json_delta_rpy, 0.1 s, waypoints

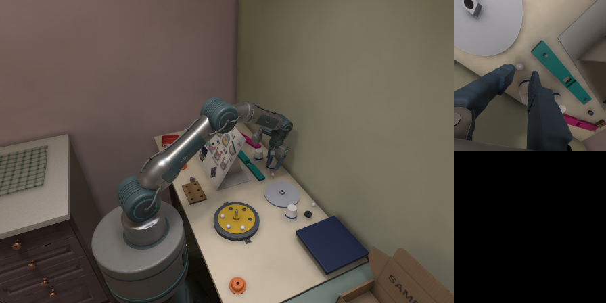R 623 336 78, -9 10 -99, -69 71 14, 30. Base. Camera 225 -744 1022, 13 78 -61, 99 -16 0

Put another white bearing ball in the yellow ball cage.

{"arm": {"position": {"x": 4.8, "y": -2.2, "z": -29.7}, "rotation": {"roll": -0.1, "pitch": 0.0, "yaw": -0.1}}, "base": {"forward": 0.2, "left": 0.9, "turn_left": 0.0}}
